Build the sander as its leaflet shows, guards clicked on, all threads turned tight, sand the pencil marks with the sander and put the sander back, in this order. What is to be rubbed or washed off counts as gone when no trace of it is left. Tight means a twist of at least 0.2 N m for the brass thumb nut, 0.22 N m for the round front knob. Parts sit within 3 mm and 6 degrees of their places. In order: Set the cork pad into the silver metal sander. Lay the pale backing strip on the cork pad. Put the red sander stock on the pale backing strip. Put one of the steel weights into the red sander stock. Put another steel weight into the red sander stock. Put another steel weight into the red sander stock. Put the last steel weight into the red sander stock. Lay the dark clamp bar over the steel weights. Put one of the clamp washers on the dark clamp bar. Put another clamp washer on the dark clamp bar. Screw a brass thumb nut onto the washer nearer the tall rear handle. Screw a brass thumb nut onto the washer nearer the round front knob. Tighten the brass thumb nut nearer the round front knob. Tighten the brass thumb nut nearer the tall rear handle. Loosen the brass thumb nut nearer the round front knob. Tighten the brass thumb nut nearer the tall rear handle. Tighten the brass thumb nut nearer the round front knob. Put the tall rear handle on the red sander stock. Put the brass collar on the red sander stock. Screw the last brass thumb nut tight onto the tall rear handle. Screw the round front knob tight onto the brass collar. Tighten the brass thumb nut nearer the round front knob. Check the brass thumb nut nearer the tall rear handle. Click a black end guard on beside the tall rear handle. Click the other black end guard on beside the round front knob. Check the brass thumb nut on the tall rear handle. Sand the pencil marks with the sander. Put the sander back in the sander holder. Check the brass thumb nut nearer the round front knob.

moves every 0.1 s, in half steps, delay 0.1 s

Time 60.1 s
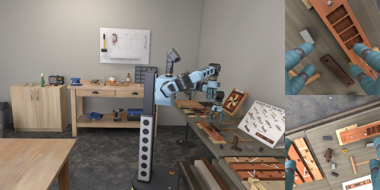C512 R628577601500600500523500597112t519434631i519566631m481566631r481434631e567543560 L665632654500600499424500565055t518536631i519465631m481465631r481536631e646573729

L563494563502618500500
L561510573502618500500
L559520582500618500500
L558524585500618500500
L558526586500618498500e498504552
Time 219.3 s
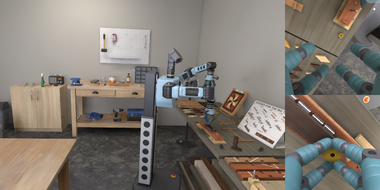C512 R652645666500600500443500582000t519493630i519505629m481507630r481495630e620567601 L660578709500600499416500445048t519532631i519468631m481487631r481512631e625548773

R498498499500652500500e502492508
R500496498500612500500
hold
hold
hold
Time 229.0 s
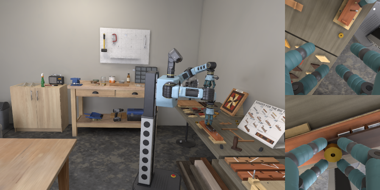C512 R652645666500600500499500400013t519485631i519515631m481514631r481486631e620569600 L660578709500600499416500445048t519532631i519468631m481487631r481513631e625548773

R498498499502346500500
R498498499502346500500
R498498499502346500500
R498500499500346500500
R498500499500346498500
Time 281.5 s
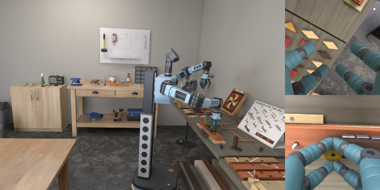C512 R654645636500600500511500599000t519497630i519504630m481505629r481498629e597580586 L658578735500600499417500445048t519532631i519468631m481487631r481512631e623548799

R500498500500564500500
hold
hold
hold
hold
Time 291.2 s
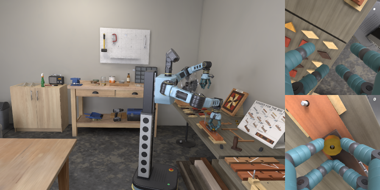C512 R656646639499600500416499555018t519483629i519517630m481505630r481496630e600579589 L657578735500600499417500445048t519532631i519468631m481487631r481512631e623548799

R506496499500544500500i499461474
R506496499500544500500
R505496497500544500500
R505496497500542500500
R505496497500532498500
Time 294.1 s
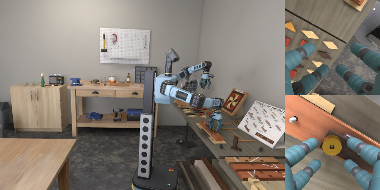C512 R657646638499600500444500583036t519475631i519526631m481527631r481474631e600579589 L657578735500600499417500445048t519532631i519468631m481487631r481512631e623548799

Ri500497500
hold
Rm500501500r500501500
Rm500500501
R499500502500472498500
R500498510501428498500i500498499m500499500
R495498514501388498500i500500499
R487498514500362498500i500501500
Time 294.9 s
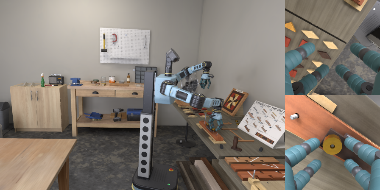C512 R657646639500600500428500570033t519475631i519524631m481526631r481475631e601579589 L658578735500600499417500445048t519532631i519468631m481487631r481513631e623548799

R480498509500354498500
R476498504500350498500m500499500
R475498498500350500500
R476498494500350500500
R480498493500378500500
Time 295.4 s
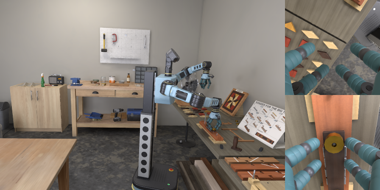C512 R654646641500600500403500477034t519475631i519525631m481525631r481475631e599578588 L658578735500600499417500445048t519532631i519468631m481487631r481513631e623548799

R486498495500422500500
hold
R496500499
hold
hold
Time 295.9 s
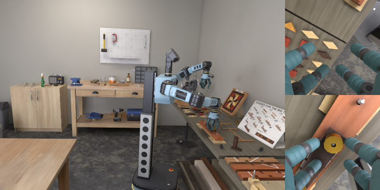C512 R652646640500600500422500438034t519475631i519525631m481525631r481475631e598577587 L658578735500600499417500445048t519532631i519468631m481487631r481512631e623548799

Rt500505500i500495500m500495500r500505500
hold
Rt500505500i500495500m500495500r500505500
Rt500505500i500495500m500495500r500505500
Rt500505500i500499500m500495500r500505500
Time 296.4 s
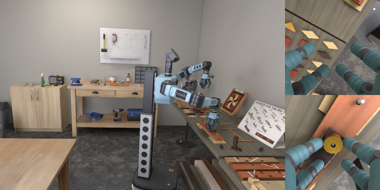C512 R652646640500600500422500438024t519480631i519521631m481520631r481480631e598577587 L658578735500600499417500445048t519532631i519468631m481487631r481513631e623548799

Rt500502500m500495500r500505500
Rt500499500i500500499m500495500r500505500
Rm500495500r500505500
Rm500495500r500505500
Rm500495500r500505500
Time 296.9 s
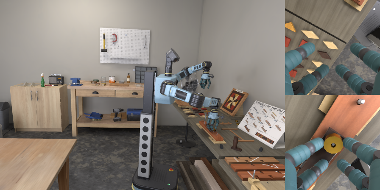C512 R652646640500600500422500438025t519480631i519522631m481513631r481487631e598577587 L658578735500600499417500445048t519532631i519468631m481487631r481512631e623548799

Rm500495500r500505500
Rm500495500r500505500
Rm500495500r500505500
Rm500495500r500505500
Rt500512496i500483494m500484492r500515492
Rt500522490i500468485m500471480r500529480
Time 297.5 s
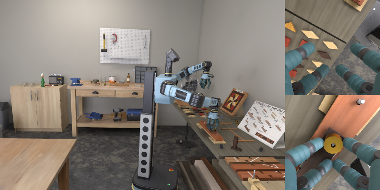C512 R652646640500600500422500438025t519480631i519522631m481507632r481493632e598577587 L658578735500600499417500445048t519532631i519468631m481487631r481513631e623548799

Rt500525488i500464481m500468475r500532475
Ri500465481
Rt500525488i500462478m500466473r500534474
Rt500526486i500460475m500464470r500536471
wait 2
R497498503500506498500
R499498502500512498500e502494501
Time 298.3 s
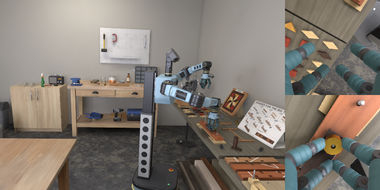C512 R652646640500600500422500438018t519484630i519519630m481504630r481495630e598577587 L658578735500600499417500445048t519532631i519468631m481487631r481513631e623548799

R499498504500520500500
R499496504500524500500
R501496504500528500500
R501498504502532500500
R501498506502536500500
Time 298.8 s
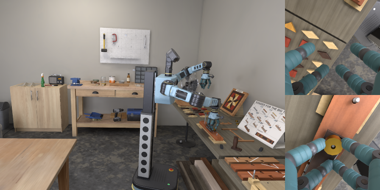C512 R653646640500600500413500451018t518484630i519519630m481504630r481495630e599577587 L658578735500600499417500445048t519532631i519468631m481487631r481513631e623548799

R501498506500538500500
R503498505500540500500
R503498505500542500500
R505498503500544498500
R504498501500544498500
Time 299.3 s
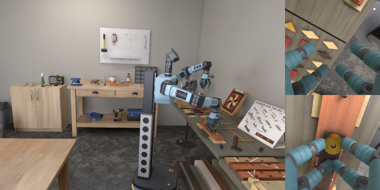C512 R654646640500600500403500476018t518484630i519519630m481504630r481495630e600577588 L658578735500600499417500445048t519532631i519468631m481487631r481513631e623548799

R504498501500542498500
R504498501500542500500
R504498499500542500500
R504498499500542500500
R504498499500542500500
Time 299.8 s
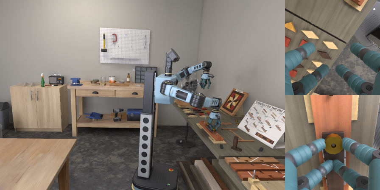C512 R655646640500600500400500504018t518485630i519519630m481504630r481495630e600578588 L658578735500600499417500445048t519532631i519468631m481487631r481513631e623548799

R504498499500542500500
R504498499500542500500
R504498499500542498500
R505498497500544498500
R505498497500544498500
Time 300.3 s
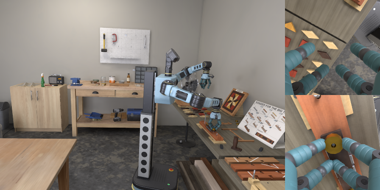C512 R656646640500600500405500532018t518485630i519519630m481504630r481495630e600579589 L658578735500600499417500445048t519532631i519468631m481487631r481513631e623548799

R505498497500544500500
R503498497500542500500
R503498495500542500500
R503498495500542500500t501525487i499460474e502496501
R503498495500542500500
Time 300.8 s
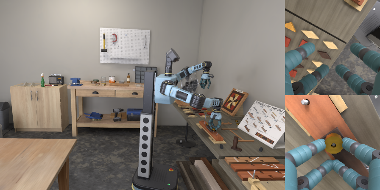C512 R657646640500600500418500557018t517485630i519519630m481504630r481495630e600579589 L658578735500600499417500445048t519532631i519468631m481487631r481512631e623548799

R503498495500540498500
R501498496500530498500
hold
R500498498
R500498498500504500500
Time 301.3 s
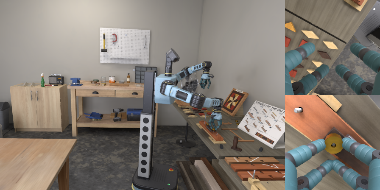C512 R658646639501600500429501571018t517484630i519519630m481504630r481495630e600579589 L658578735500600499417500445048t519532631i519468631m481487631r481512631e623548799

Ri499460474
Ri499460474
Rt501513495i499477490m500479488r500520488
Rt500499500i500499500m500501500r500501500
Rt500498500i500502500m500502500r500498500
Rt500496500i500504500m500504500r500496500
Rt501490501i500509500m500514500r500485500
Rt501489501i500510500m500517500r500483500
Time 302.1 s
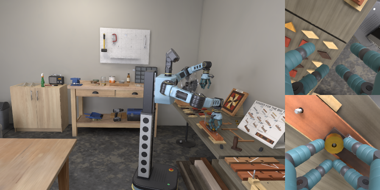C512 R658646639501600500430500571025t517481630i519523631m481508631r481492631e600579589 L658578735500600499417500445048t519532631i519468631m481487631r481512631e623548799

Rt501495501i500507500
Rt501500500i500499500
Ri500495500m500504500r500496500
hold
hold
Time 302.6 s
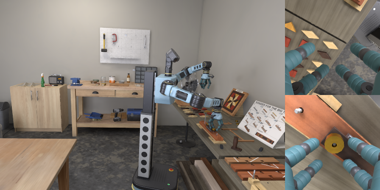C512 R658646639501600500430500571036t519475631i519527631m481524631r481476631e600579589 L658578735500600499417500445048t519532631i519468631m481487631r481512631e623548799

R498492500i500499500m500498500r500501500
R498484500t500508498i500489497m500487497r500512497
R498474500t500503500i500497500m500498500r500503500
R496466501500498500500t500509498i500485496m500486496r500514496
R496462501500484500500t500511496i500481493m500483493r500517493
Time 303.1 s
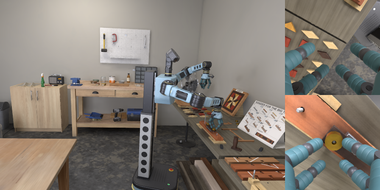C512 R658643639501600500430501571023t519480630i519519630m481518630r481482630e600578589 L658578735500600499417500445048t519532631i519468631m481487631r481513631e623548799

R493462504500464500500t500498501i500503501m500504501r500496501
R492472508500436500500i500509503
R489482513500412500500
R487492515500394500500
R486496518500384500500r500497501
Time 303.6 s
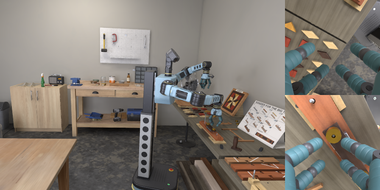C512 R656638641501600500407501536026t519478631i519521631m481521631r481479630e600575588 L658578735500600499417500445048t519532631i519468631m481487631r481513631e623548799

R486498518500382500500
R486498518500380500500
R485498516500380500500
R486498518500380500500
R486496518500380500500e505492505
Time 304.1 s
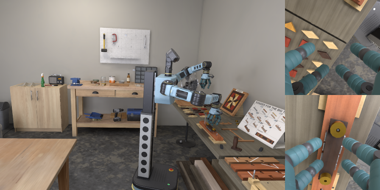C512 R654638644500600500410500456027t519478631i519522631m481522631r481478631e601575589 L658578735500600499417500445048t519532631i519468631m481487631r481513631e623548799

R486496520500380500500e508492508
R488498519500380500500e508492508
R489498521500380500500e508494508
R491498523502380500500e511494512
R492498525502380500500
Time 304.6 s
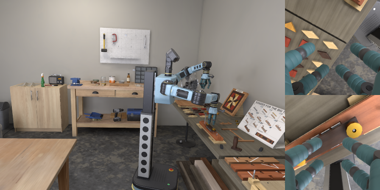C512 R652637649500600500471500404027t519478631i519522631m481522631r481478631e603573591 L658578735500600499417500445048t519532631i519468631m481487631r481512631e623548799

R494498524502380500500
R496496526500380500500
R497496528500380498500
R497496528500380498500
R499498529502380500500
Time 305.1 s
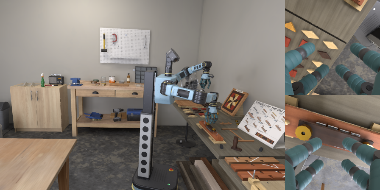C512 R652637654500600500551500414027t519478631i519522631m481522631r481478631e605573593 L658578735500600499417500445048t519532631i519468631m481487631r481513631e623548799

R499498529502378500500
R499498531500380500500
R499496531500380498500
R501496531500380498500
R501498531502380500500
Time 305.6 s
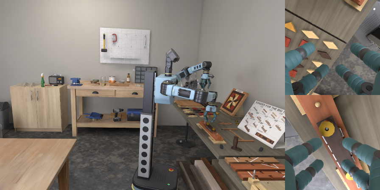C512 R652637660500600500598500479027t519478631i519522631m481522631r481478631e608572598 L658578735500600499417500445048t519532631i519468631m481487631r481513631e623548799

R501498529500384500500
R501498529500390500500
R499500523500408500500
R498504519500430500500
R499504511502458500500
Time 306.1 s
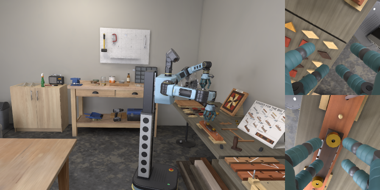C512 R653637665500600500588500547027t519478631i519522631m481522631r481478631e611572602 L658578735500600499417500445048t519532631i519468631m481487631r481513631e623548799

hold
hold
R498500499500498500500
hold
hold
R496516499t500503499i500496499m500496499r500504499
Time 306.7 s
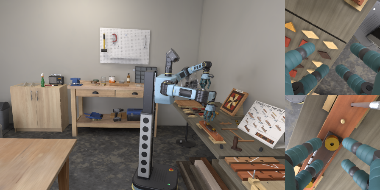C512 R653637666500600500583500555027t519478631i519522631m481522631r481478631e611572602 L658578735500600499417500445048t519532631i519468631m481487631r481512631e623548799

R496534499t500512496i500482494m500482494r500518494
R496546499t500504499i500494498m500494498r500506498
R498544499t500513496i500480492m500480492r500520492
R498530499t500500501i500499501m500499501r500501501
R498516499t500508498i500488496m500488496r500512496
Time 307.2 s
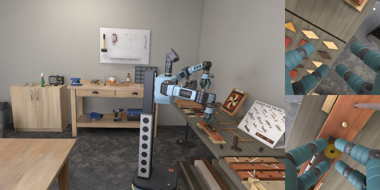C512 R652645666499600500583500555000t519490628i519506626m481506626r481493626e611576603 L658578735500600499417500445048t519532631i519468631m481487631r481513631e623548799

Rt500492503i500513505m500512505r500489505
Ri500514505m500511504
Ri500518506
Rt500497501i500511503
Rt500501501i500500501m500499501r500501501
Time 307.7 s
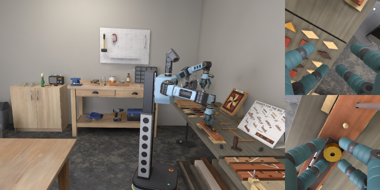C512 R652645666500600500583500555022t519482631i519520632m481517631r481483631e611576603 L658578735500600499417500445048t519532631i519468631m481487631r481513631e623548799

R498498499500510500500t500504500i500494499m500496500r500505500
R498498499500524500500t500505500m500495500
R498500499500558500500t500505500i500493500m500495500r500506500
R498500499500596500500t500505500i500495500m500495500r500505500
R498500499500626500500t500505500i500495500m500495500r500505500e500502500
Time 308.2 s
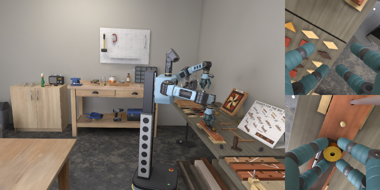C512 R652645666500600500594500533009t519488631i519513631m481512631r481489631e611577603 L658578735500600499417500445048t519532631i519468631m481487631r481512631e623548799

R498500499500644500500t500505500i500494500m500495500r500505500
R498500499500650500500t500505500i500495500m500495500r500505500
R498498499500652500500t500503500i500495500m500495500
R498498499500652500500t500502499i500498499m500497499r500502499
R498498499500652500500t500505497i500493496m500492496r500507496
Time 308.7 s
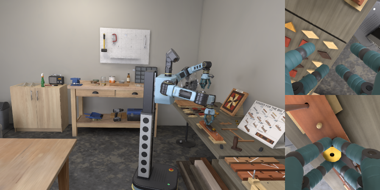C512 R652645666500600500578501438000t519492631i519507631m481507632r481494632e611578603 L658578735500600499417500445048t519532631i519468631m481487631r481513631e623548799

R498500499500652500500t500509496i500488494m500486493r500514493
R498500499500652500500t500510496i500487494m500485493r500515493
R496500499500652500500
R498498500500652500500
R499498502498652500500r500512494
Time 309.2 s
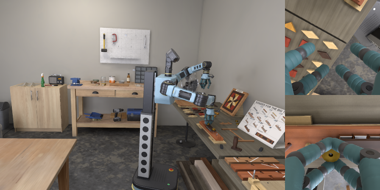C512 R652645666500600501486501401000t519496630i519503629m481507632r481497630e610580602 L658578735500600499416500445048t519532631i519468631m481487631r481512631e623548799

R499498502498652500500
R500498502500652500500
R500498500500654500500
R500498500500654500500
R498498499500654500500
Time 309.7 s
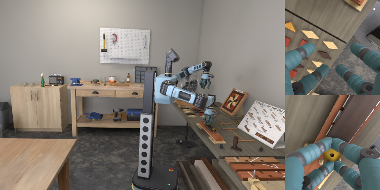C512 R652645666500600500408500462000t519495631i519503630m481506631r481498630e609583603 L658578735500600499417500445048t519532631i519468631m481487631r481512631e623548799

R500500498500652500500
R500500498500652500500
R500500498500652500500
R498500499500652500500
R497500497500654502500e497514503
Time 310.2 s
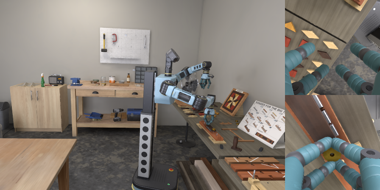C512 R652645666501600500420500560000t519494631i519504630m481507632r481500629e609586603 L658578735500600499417500445048t519532631i519468631m481487631r481512631e623548799

R497500497500654502500
R497500497500654502500
R498500499500652500500
R498500499500620500500
R498500499500574500500
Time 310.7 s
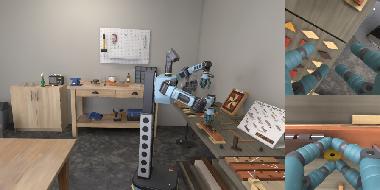C512 R652645666500600500509500600000t519494631i519504630m481510633r481500629e608590604 L658578735500600499417500445048t519532631i519468631m481487631r481513631e623548799

hold
hold
hold
R498498499500498500500
hold
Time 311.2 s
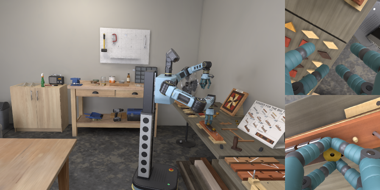C512 R652645666500600500523500597000t519494631i519504630m481510633r481500629e608590604 L658578735500600499417500445048t519532631i519468631m481487631r481513631e623548799

hold
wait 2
Rt499507496i500491495m500485492r500507496
Rt499498499i500502499m500496496r500495500
Rt499486500i500515501m500510498r500482502
R500498498500494500500t499482500i500520501m500515498r500476502
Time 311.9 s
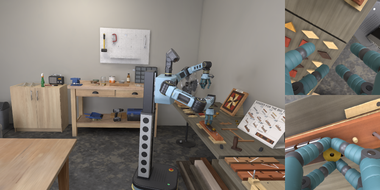C512 R652645667500600500522500598000t519490631i519506629m481511632r481498628e608590604 L658578735500600499417500445048t519532631i519468631m481487631r481512631e623548799

R503498497500456500500t500484501i500521502m500514500r500473503
R508498498500412500500t500492500i500512500m500509500r500480501
R502498500500376498500i500505500r500493500
R494498499500360498500r500500499
R489498499500354500500r500503500
